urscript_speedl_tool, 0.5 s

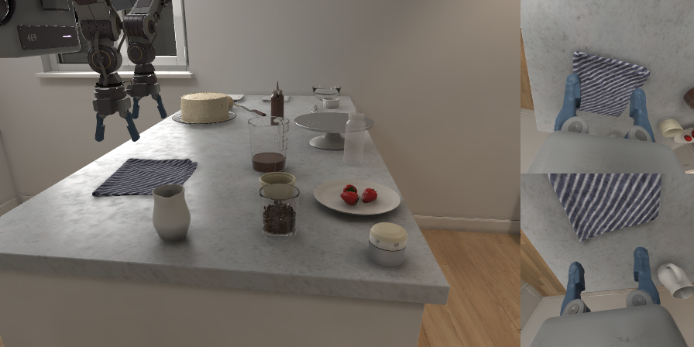R -347 232 858, 0 100 0, 100 0 -3, 72. L -339 232 1103, 0 100 0, 100 0 -3, 72. Base. Camera 387, 0 36 93, 100 1 0

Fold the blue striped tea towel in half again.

speedl(in_tool([-0.006, 0.015, -0.021, 0.00, 0.00, 0.01]), a=5) # right
rq_move(1) # right
speedl(in_tool([0.007, 0.018, -0.019, 0.00, 0.00, 0.00]), a=5) # left
rq_move(1) # left
set_base([0.000, 0.000, 0.000])
